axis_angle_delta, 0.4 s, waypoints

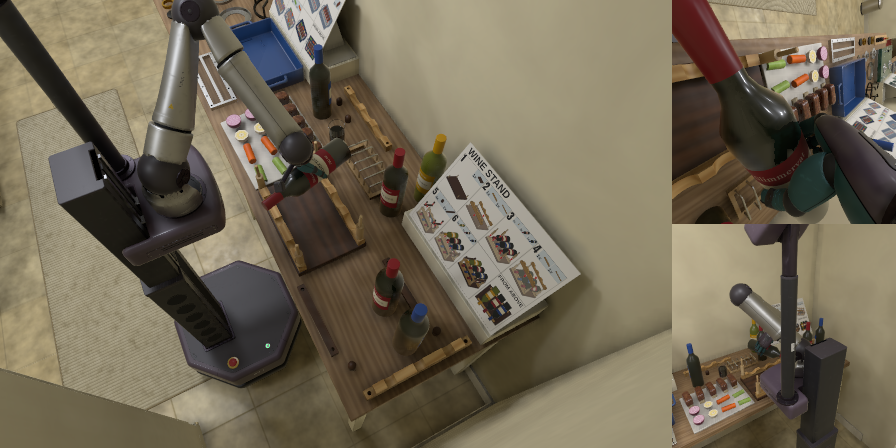R 428 -28 233, 56 -13 -82, -31 88 -35, 67, tips 18 11 125, 21 95 127, 4 92 126, -13 91 122, -28 92 108. Base. Camera 165 -731 1255, 20 44 -87, 89 -45 -2

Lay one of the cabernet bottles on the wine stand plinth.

position: 0.2 5.2 -5.9; rotation: 0.74 -0.02 -0.67 20.1; gripper: 5.2; thumb: -0.2 4.1 -1.1; index: 0.0 -1.6 0.2; middle: 0.0 -1.7 -0.2; ring: 0.0 -0.6 0.0; little: 0.0 0.0 0.0
base: 0.0 0.0 0.0
